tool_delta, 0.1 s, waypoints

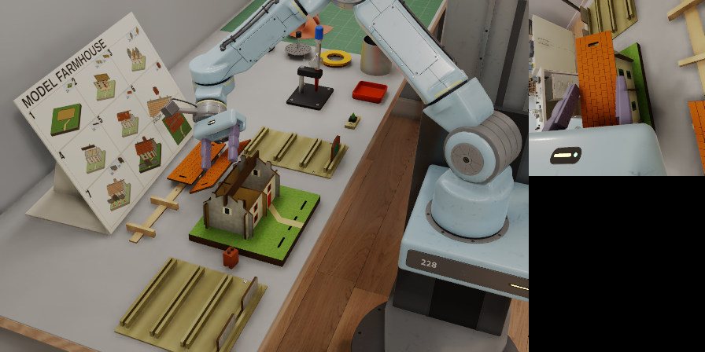R -108 729 1058, -1 53 -85, -78 53 33, 56. Base. Camera 838, 0 58 81, 100 0 0

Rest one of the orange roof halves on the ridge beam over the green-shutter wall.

R489493502504500505491 B501500500
